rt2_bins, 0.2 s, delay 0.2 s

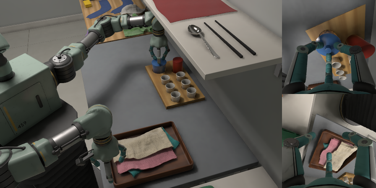R 461 60 114, 0 0 -100, -76 64 0, 79, tips 0 -48 147, 41 24 146, -41 24 146. L 169 724 91, 1 0 -100, 42 91 0, 31, tips 0 23 147, 21 -12 146, -20 -12 146. Base. Camera 929 -249 899, -52 55 -65, 76 65 -6

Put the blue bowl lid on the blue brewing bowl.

0 126 127 134 128 128 128 112 128 128 128 128 128 128 128 128 128 123 116 142 128 128 126 111 128 128 128 125 129 128 129 128 128 128 128 128
